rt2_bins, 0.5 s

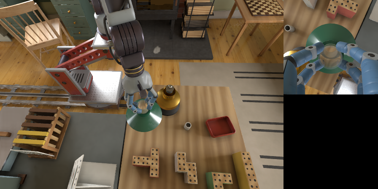R 521 -578 220, 12 -28 -95, -92 -40 0, 20, tips 19 -19 145, 18 17 145, -18 19 146, -18 -20 146. Base. Camera 567 -815 702, -9 51 -86, 100 7 -6

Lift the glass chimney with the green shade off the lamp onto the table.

0 128 128 115 128 128 128 245 128 128 128 128 128 128 128 128 128 128 128 128 128 128 128
